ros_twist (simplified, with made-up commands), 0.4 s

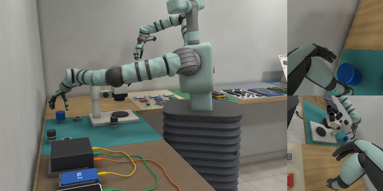R 397 -359 304, 0 0 -100, 31 95 0, 49, tips 1 11 102, 18 73 106, 3 73 105. L 712 173 85, 0 1 -100, -100 9 0, 72, tips 13 3 105, 18 -82 105, 4 -82 105. Base. Camera -15 1408 464, 21 -95 -23, -98 -21 -1

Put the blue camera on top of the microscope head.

right_twist: {linear: {x: 0.000, y: 0.000, z: 0.000}, angular: {x: 0.00, y: 0.00, z: 0.00}}
right_gripper: {position: 0.048}
right_thumb: {thumb_x: 0.000, thumb_y: 0.000, thumb_z: 0.000}
right_index: {index_x: 0.000, index_y: 0.000, index_z: 0.000}
right_middle: {middle_x: 0.000, middle_y: 0.000, middle_z: 0.000}
left_twist: {linear: {x: 0.000, y: -0.001, z: -0.067}, angular: {x: -0.02, y: 0.01, z: 0.00}}
left_gripper: {position: 0.061}
left_thumb: {thumb_x: 0.000, thumb_y: -0.015, thumb_z: 0.002}
left_index: {index_x: 0.000, index_y: 0.022, index_z: 0.000}
left_middle: {middle_x: 0.000, middle_y: 0.018, middle_z: 0.000}
cmd_vel: {linear: {x: 0.000, y: 0.000}, angular: {z: 0.000}}
